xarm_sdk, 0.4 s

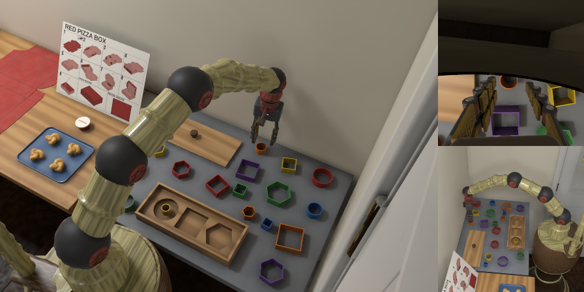R 710 -273 80, -2 1 -100, 0 -100 -1, 52. Base. Camera -272 -452 1253, 59 21 -78, 34 -94 0
arm.set_servo_cartesian([709.9, -272.8, 80.3, -179.3, 1.3, -0.3])
arm.set_gripper_position(334)
base.move(0.0, 0.0, 0.0)

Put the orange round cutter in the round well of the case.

arm.set_servo_cartesian([712.2, -273.5, 71.5, -179.9, 0.5, 0.2])
base.move(0.0, -0.1, 0.0)
